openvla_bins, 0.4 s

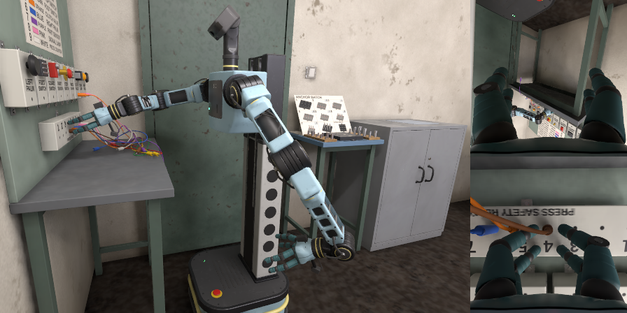R -603 -115 1013, -89 39 -23, 33 23 -91, 26, tips 18 -21 131, 19 21 131, -19 20 131, -19 -21 131. L 138 324 908, -84 26 48, -39 33 -86, 112, tips 19 66 131, 19 -66 131, -19 -66 131, -19 66 131. Base. Camera 1101, 2 -97 -24

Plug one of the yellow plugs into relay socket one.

164 107 135 147 142 76 59 128 128 128 128 128 128 128 128 128 128 128 128 128 128 128 128 128 128 255 128 128 128 128 128 128 128 128 128 128 128 128 128 128 128
